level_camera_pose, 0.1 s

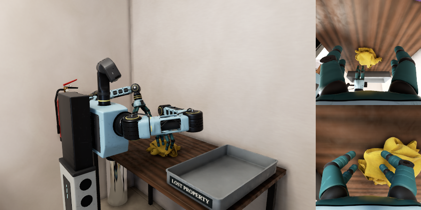R 43 486 1244, 0 100 0, -64 0 76, 55, tips 19 -36 131, 19 35 131, -19 36 131, -19 -35 131. L -114 380 1522, 22 94 -26, 77 0 64, 112, tips 19 66 131, 19 -66 131, -19 -66 131, -19 66 131. Base. Camera 562, 0 18 98, 100 0 0
R511622561500600500436500576055t500500500i500500500m500500500r500500500 L472595630522594474577500564112t500500500i500500500m500500500r500500500 B500500500

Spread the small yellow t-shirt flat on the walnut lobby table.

R510629561500600501436500576055 L471595630
